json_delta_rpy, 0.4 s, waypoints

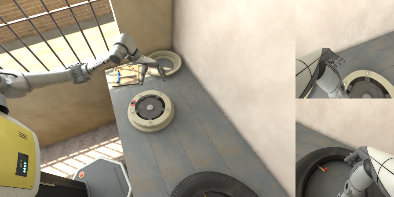R 549 -497 154, -2 34 -94, 100 -3 -3, 104, tips 9 -10 133, 25 112 135, 6 113 135, -11 113 131. L 678 149 203, -17 -35 -92, -97 22 10, 104, tips 9 10 133, 25 -112 135, 6 -113 135, -11 -113 131. Base. Camera 467 -335 768, 19 57 -80, 87 -47 -12

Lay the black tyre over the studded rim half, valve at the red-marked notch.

{"right": {"position": {"x": -0.9, "y": -0.5, "z": -0.5}, "rotation": {"roll": 0.1, "pitch": -0.2, "yaw": -0.2}, "thumb": {"thumb_x": 0.0, "thumb_y": 0.1, "thumb_z": 0.0}, "index": {"index_x": 0.1, "index_y": -0.1, "index_z": 0.0}, "middle": {"middle_x": 0.1, "middle_y": -0.1, "middle_z": 0.0}, "ring": {"ring_x": 0.0, "ring_y": -0.2, "ring_z": 0.0}}, "left": {"position": {"x": -11.0, "y": -182.0, "z": -41.6}, "rotation": {"roll": 0.7, "pitch": -2.8, "yaw": -10.3}, "middle": {"middle_x": 0.0, "middle_y": 0.1, "middle_z": 0.0}}}
